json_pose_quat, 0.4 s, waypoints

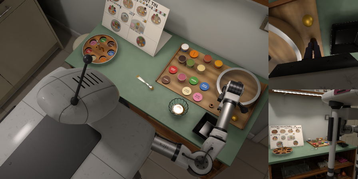R 649 -325 45, -1 0 -100, -100 -1 1, 7. Base. Camera 45 -337 1312, 31 32 -89, 58 -81 -9
{"arm": {"position": [0.649, -0.325, 0.045], "rotation": [0.003, 0.712, -0.702, -0.001], "gripper": 0.007}, "base": [0.000, 0.000, 0.000]}

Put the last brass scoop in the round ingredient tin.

{"arm": {"position": [0.648, -0.323, 0.104], "gripper": 0.000}}
